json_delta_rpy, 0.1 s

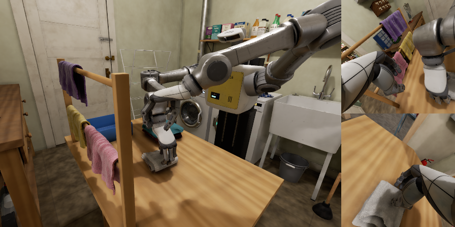R 646 84 852, -4 -20 -98, 15 97 -20, 36, tips 14 24 134, 25 76 136, 6 77 135, -11 77 132. L 733 148 1042, 14 -15 -98, -65 73 -20, 34, tips 14 -26 134, 25 -76 135, 7 -76 135, -12 -77 131. Base. Camera 1026 522 1252, -63 -69 -34, -75 66 4

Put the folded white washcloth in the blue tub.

{"right": {"position": {"x": -0.6, "y": -0.5, "z": -6.1}, "rotation": {"roll": -0.2, "pitch": -0.1, "yaw": -0.2}}, "left": {"position": {"x": 1.4, "y": 9.0, "z": 0.6}, "rotation": {"roll": 0.9, "pitch": 0.8, "yaw": -0.4}}}
